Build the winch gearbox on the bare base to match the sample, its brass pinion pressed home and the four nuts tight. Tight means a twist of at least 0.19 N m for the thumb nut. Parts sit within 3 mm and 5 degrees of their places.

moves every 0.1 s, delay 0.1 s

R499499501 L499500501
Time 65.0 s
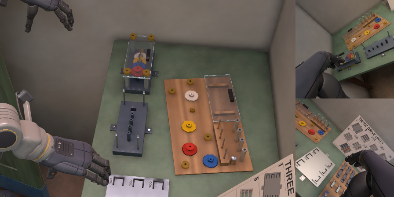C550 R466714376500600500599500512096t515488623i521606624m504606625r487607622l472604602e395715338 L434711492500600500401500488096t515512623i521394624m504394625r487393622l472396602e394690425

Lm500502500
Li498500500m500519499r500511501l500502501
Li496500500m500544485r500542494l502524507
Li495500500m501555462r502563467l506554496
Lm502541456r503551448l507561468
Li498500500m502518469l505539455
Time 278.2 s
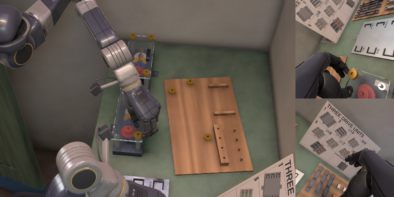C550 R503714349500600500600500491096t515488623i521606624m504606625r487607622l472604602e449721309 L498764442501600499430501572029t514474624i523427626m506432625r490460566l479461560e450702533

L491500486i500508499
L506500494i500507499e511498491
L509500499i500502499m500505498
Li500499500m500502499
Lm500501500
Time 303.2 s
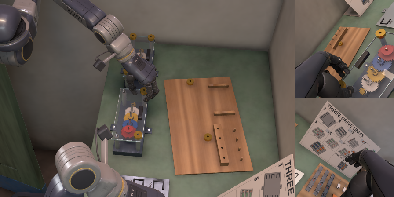C550 R502713349500600500600500491096t515488623i521606624m504606625r487607622l472604602e448720309 L500764475500600500411500545027t515474624i524432625m507432625r490460566l478461559e424701544

L514499522e498502500
L507499526e489500502
L499499524t491494499
L490500512t494494499
L482500501t499498500
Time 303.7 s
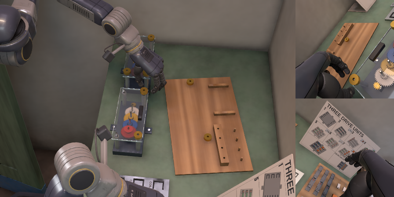C550 R503714349500600500600500491096t515488623i521606624m504606625r487607622l472604602e448720309 L504764485500600500411500545028t515475624i524432625m507432625r490460566l478461559e419702545

L481499489t501500500
L482499477
L489500473i500508499
L498500477i500508498e521496497
L508499487i500502499m500507498e522498496
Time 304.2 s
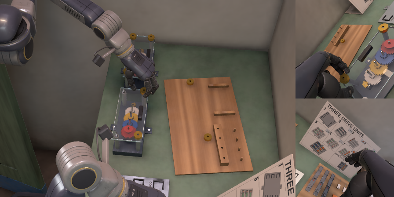C550 R503714349500600500600500491096t515488623i521606624m504606625r487607622l472604602e448720309 L499764478500600500411500545030t515474624i524431626m506427626r490460566l478461559e419701545

L516500498i500499500m500502500e516500498
L517500511
L514500522
L507499526t495498500
L499499524t491493499
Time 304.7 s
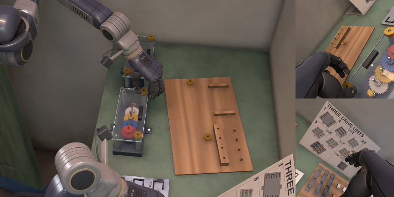C550 R502713349500600500600500491096t515488623i521606624m504606625r487607622l472604602e448720309 L505764479499600500411499545033t523480625i524433625m507432625r490460566l478461559e424702544

L489500512t495494499
L482500501t499498500e484495502
L481499488t501500500
L483499477
L489500473t501501500i500508499
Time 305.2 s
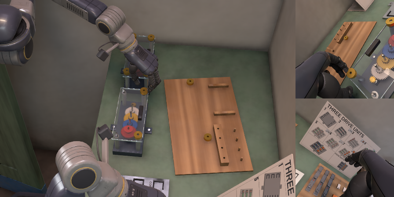C550 R503713349500600500600500491096t515488623i521606624m504606625r487607622l472604602e448720309 L500764484501600500411500545030t514473624i523425626m507432625r490460566l478461559e417701545

L498500477i500508499m500504499
L508500487i500502500m500506498
L515500498i500499500m500502499
L517500511
L515499522m500499500e497502501
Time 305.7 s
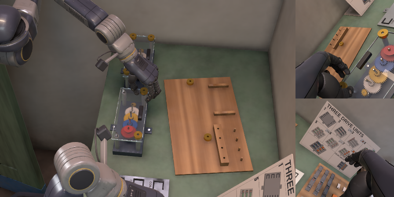C550 R502713349500600500600500491096t515488623i521606624m504606625r487607622l472604602e448720309 L503764476500600500411500545027t516475624i524433625m506433625r490460566l478461559e425702544

L507499526e489500502
L499500524t491493499
L489500512t496494499
L482499501t499498500
L481499488t501500500
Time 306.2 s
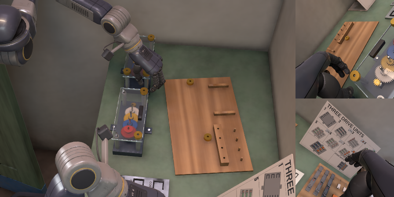C550 R503714349500600500600500491096t515488623i521606624m504606625r487607622l472604602e448720309 L503764485500600500411500545027t514474624i524432625m506432625r490460566l478461559e417702545

L483499477
L489500473i501508499e515494498
L498500477i500508499e521495497
L508500487i500502500m500507499
L515500498m500502500
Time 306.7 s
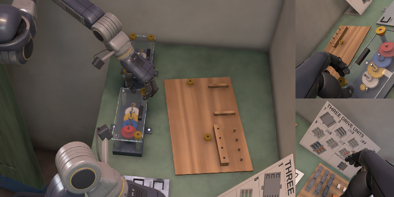C550 R503713349500600500600500491096t515488623i521606624m504606625r487607622l472604602e448720308 L499764476500600500411500545027t515474624i524433625m506430625r490460566l478461559e422700544

L517500511i500499500
L515499522i500499500
L507499526
L499500524t491493499e485501502
L489500512t495494499
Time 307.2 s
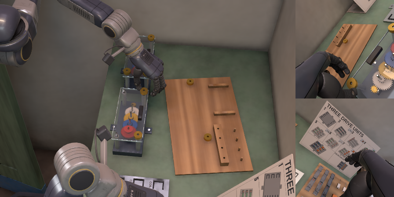C550 R502713349500600500600500491096t515488623i521606624m504606625r487607622l472604602e448720308 L505764482500600500411500545031t518479625i524433625m506433625r490460566l478461559e423702544

L482499501t499499500
L481498488
L483499477t501501500
L489500473i500508499
L497500476i500508499e521496497
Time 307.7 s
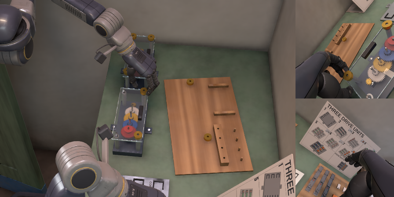C550 R503713349500600500600500491096t515488623i521606624m504606625r487607622l472604602e448720309 L499764481501600501411500545031t514474624i524427626m506429626r490460566l478461559e417701545

L508500487i500502499m501506498e522497496
L516500498i500499500m500502499
L517501511
L514500522
L507499526m500499501
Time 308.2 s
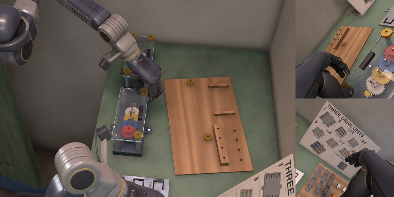C550 R503713349500600500600500491096t515488623i521606624m504606625r487607622l472604602e448720309 L504764477499600500411499545031t522478625i524432625m506433625r490460566l478461559e424702544

L499499524t491493499
L489500512t496494499e484500502
L482500501t500498500e484496502
L481499488t501500500e494495500
L483499478e504495499
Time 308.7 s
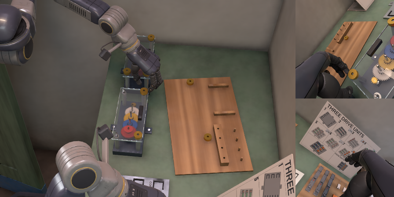C550 R503714349500600500600500491096t515488623i521606624m504606625r487607622l472604602e448720309 L501764485501600500411500545029t514473624i523428626m506432626r490460566l478461559e417701545

L494500482i501508499e511497499
L506500494i500508498e513501499
L509500501i500503499m500506498e512502498
Li499500500m500503499
Li500498501m500501500
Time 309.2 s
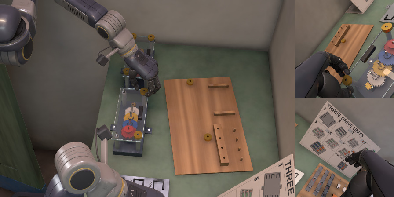C550 R502713349500600500600500491096t515488623i521606624m504606625r487607622l472604602e448720308 L502764480500600500411500545026t515474624i524434625m506433625r490460566l478461559e421701544

Lm500499500
Lt500498500i500502500m500502500
Lt500496500i500505500m500505500
Li500505500
Lt500496500i500505500m500505500
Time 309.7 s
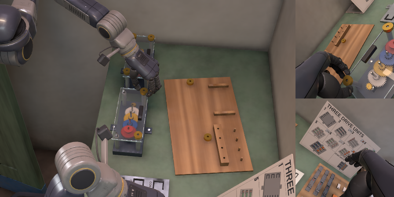C550 R503713349500600500600500491096t515488623i521606624m504606625r487607622l472604602e448720309 L502764480500600500411500545021t515472624i524435625m506436625r490460566l478461559e421701544

Lt500501500i500506500m500501500
Lt501496499i500503499m500502499
Lt502481494i498508497m500508496r500500498l501500498
Lt504469488i497513494m499514493r500500497
Lt504469487i497514494l501499497
L499499500500511500500t504469487i498516494m499515493r500500497
